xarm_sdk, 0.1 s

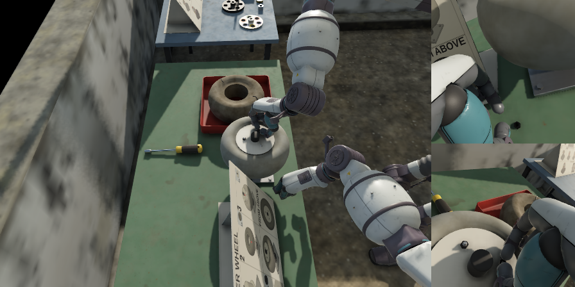R 744 -24 173, 11 8 -99, 55 -84 -1, 0, tips 24 44 134, 28 70 136, 9 56 80. L 640 137 33, 4 -13 -99, -96 -27 0, 6, tips 24 -39 133, 26 -77 136, 8 -54 93. Base. Camera 836 691 1043, 6 -60 -80, -100 -3 -4
right.set_servo_cartesian([743.9, -24.3, 172.5, -179.6, -7.7, 33.1])
right.set_gripper_position(0)
right.move_thumb(24.1, 44.2, 133.5)
right.move_index(27.9, 70.2, 135.5)
right.move_middle(8.9, 55.6, 79.6)
left.set_servo_cartesian([639.8, 136.9, 32.9, 180.0, -7.9, -74.2])
left.set_gripper_position(42)
left.move_thumb(24.2, -39.4, 133.3)
left.move_index(26.5, -77.0, 135.6)
left.move_middle(8.2, -54.3, 93.3)
base.move(0.0, 0.0, 0.0)

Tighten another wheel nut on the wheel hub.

right.set_servo_cartesian([746.2, -26.0, 172.2, -179.5, -8.2, 60.2])
right.set_gripper_position(9)
right.move_thumb(24.6, 41.7, 133.5)
right.move_index(27.8, 73.2, 135.5)
right.move_middle(8.9, 55.6, 79.9)
left.set_servo_cartesian([640.6, 136.8, 33.7, 180.0, -7.9, -74.2])
left.set_gripper_position(46)
left.move_thumb(24.2, -39.2, 133.4)
left.move_index(26.4, -77.1, 135.7)
left.move_middle(8.2, -54.2, 93.6)
base.move(0.0, -0.1, 0.0)
